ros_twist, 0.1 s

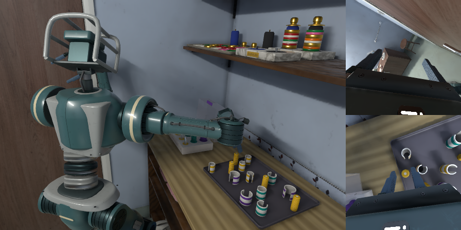R 403 -568 98, 26 -34 -90, -80 -60 0, 40. L 243 329 451, -49 75 -44, 45 -22 -87, 110. Base. Camera -659 -573 667, 88 30 -36, 32 -95 1

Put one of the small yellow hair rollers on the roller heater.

right_twist: {linear: {x: -0.009, y: -0.010, z: -0.053}, angular: {x: 0.00, y: 0.00, z: 0.00}}
right_gripper: {position: 0.040}
left_twist: {linear: {x: 0.000, y: 0.000, z: 0.000}, angular: {x: 0.00, y: 0.00, z: 0.00}}
left_gripper: {position: 0.110}
cmd_vel: {linear: {x: 0.000, y: 0.000}, angular: {z: 0.00}}
